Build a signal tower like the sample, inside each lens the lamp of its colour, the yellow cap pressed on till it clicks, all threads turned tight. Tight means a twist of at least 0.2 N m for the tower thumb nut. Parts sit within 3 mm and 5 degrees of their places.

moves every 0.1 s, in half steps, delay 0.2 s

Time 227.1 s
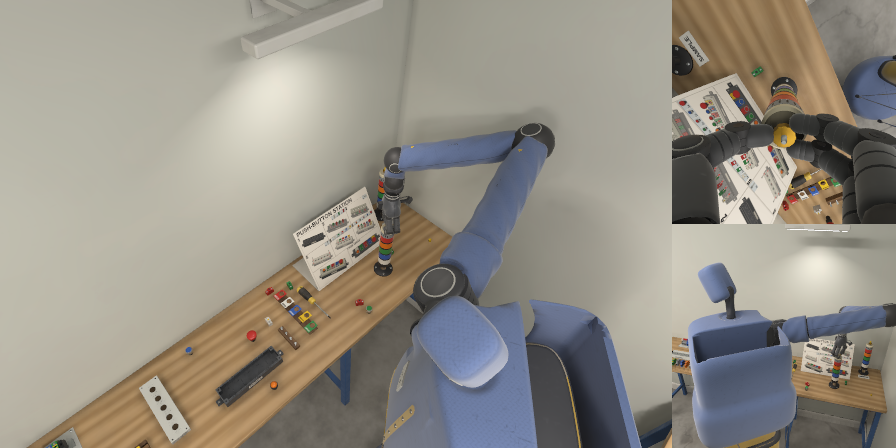C548 R552822532500600499508499400013t500479658i515515659m485514659e644692498

R500496496500598500500
R502496496500596500500e506518501
R502496496500598500500
R500496496500598500500e506518501
R500496496500598502500
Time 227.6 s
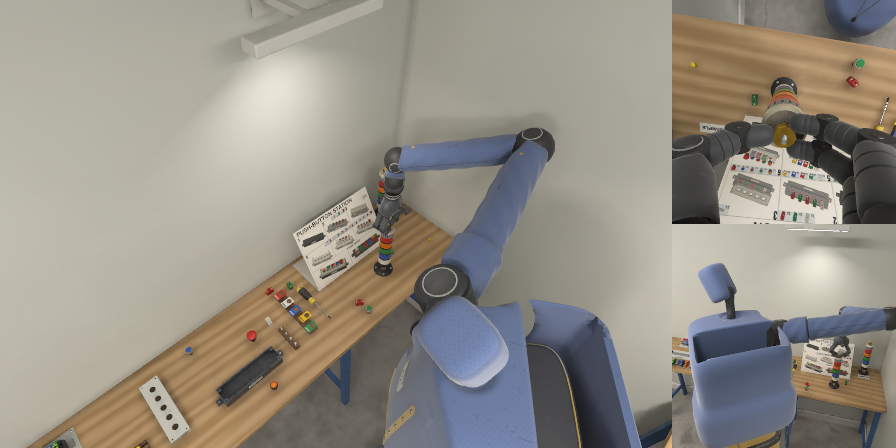C548 R552822532500600500432500427013t500479658i515515659m485514659e646696498

R500496496500598502500e502522502
R500496496498598500500
R500496496498596500500
R500496496500598500500e502518502
R500496496500598500500
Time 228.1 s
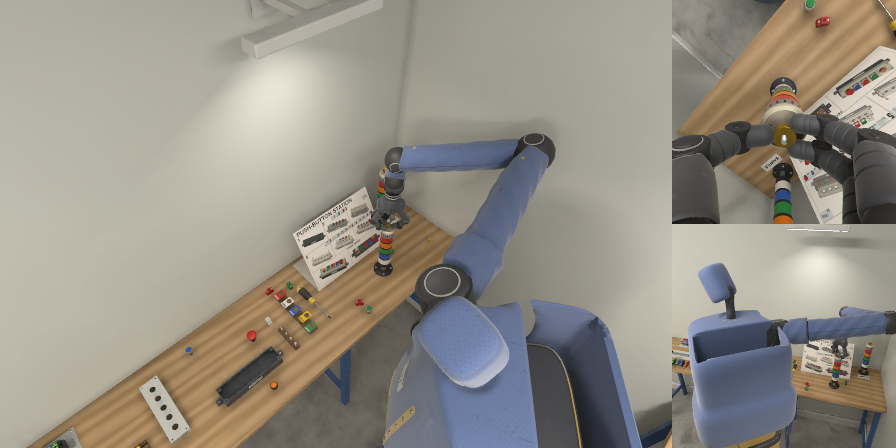C548 R552822532500600500402500519013t500479658i515515660m485514659e648700498

R500496496500596500500e502518502
R500496496500596500500
R500496498500598500500e502518502
R500496498500592500500
R500496498500558500500
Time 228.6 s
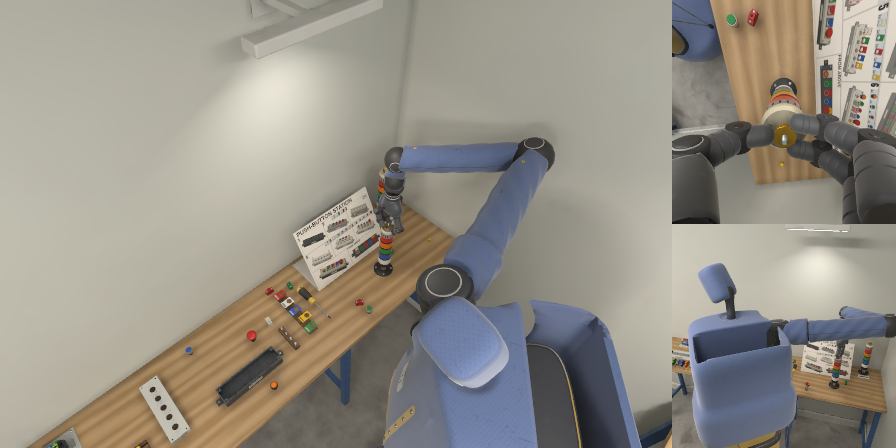C548 R552822532500600500455500589013t500479658i515515660m485514659e649704497

hold
hold
hold
R500494498t500503499i500497499m500497499
R500494498500498500500t500501500i500499500m500499500e494482503
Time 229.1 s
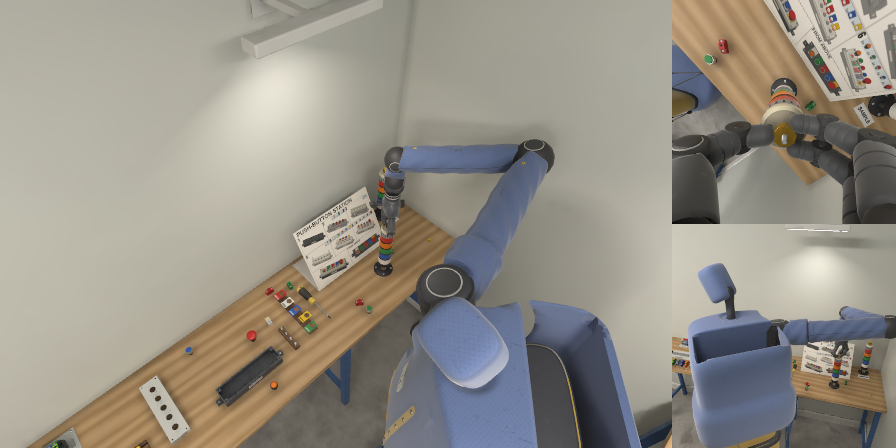C548 R552822532500600500497500600013t500479658i515515660m485514659e649706497

R500494496500480500500t500499500i500501500m500502500e488466503
R500496496500460500500t500497499i500503499m500503499
R498496496500450500500t500496499i500504499m500504499
R500496498502448500500t500494500i500507499m500508499
R500498498502434500500t500497500i500506500m500508500
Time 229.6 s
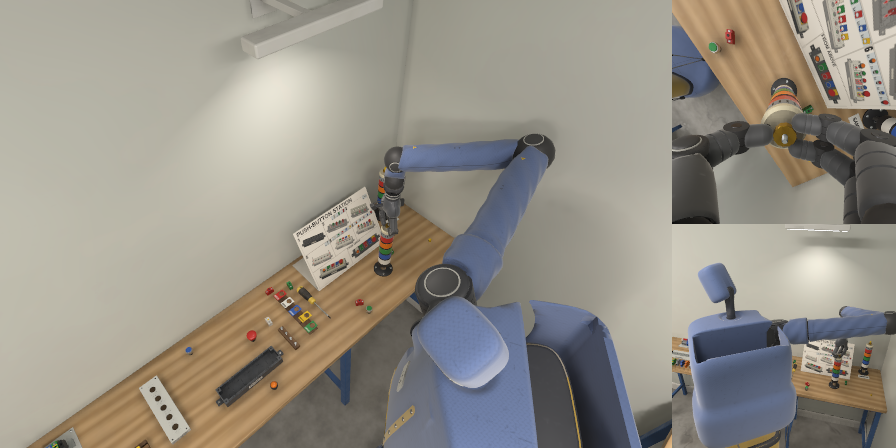C548 R552822532500600500482500598017t500477659i515517661m485516660e648701498

R500498498500414500500t500500501m500505501e494492503
R500498496500406500500t500502500
R500496496500404500500e494490503
R500496498502402500500
R500498498502402500500e490488503
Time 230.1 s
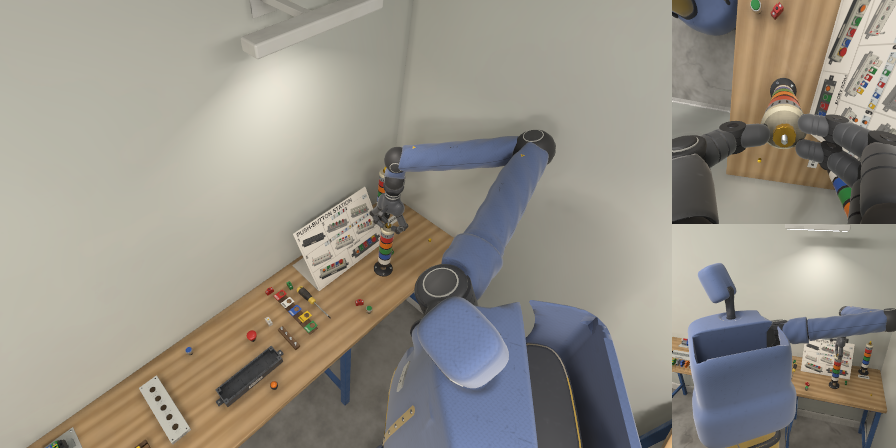C548 R552822532500600500418500557027t500474659i515524660m485524660e647697498

R500498496500402500500
R500496498500404500500e490490503
R500496498502404500500
R500498498502402500500e492488503
R500498496502402498500
